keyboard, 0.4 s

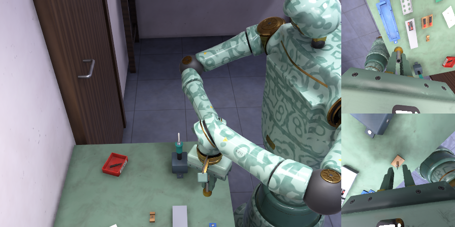R 104 1061 885, -1 100 0, 63 0 77, 24. L 74 860 657, 0 100 0, -87 -1 50, 11. Base. Camera 1932, -3 67 75, 100 4 0

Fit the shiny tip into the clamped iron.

R> a1 f31 w1 L> x11
